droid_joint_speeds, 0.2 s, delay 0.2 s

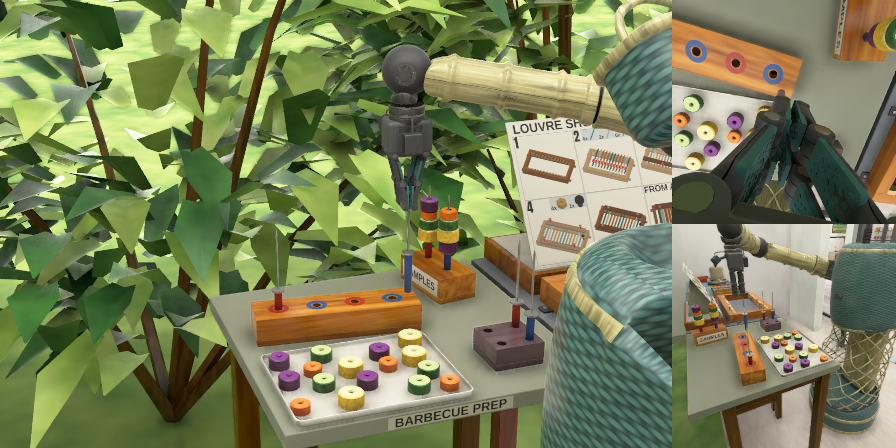R joints 107 18 91 81 106 99 -109, 790 58 250, -2 0 -100, -13 -99 1, 3. Torso joints 567. Camera -918 760 891, 89 -30 -35, -32 -95 -1

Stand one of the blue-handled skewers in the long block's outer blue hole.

[0.00, -0.05, -0.01, -0.08, -0.01, 0.00, -0.03, 1.00, 0.000]
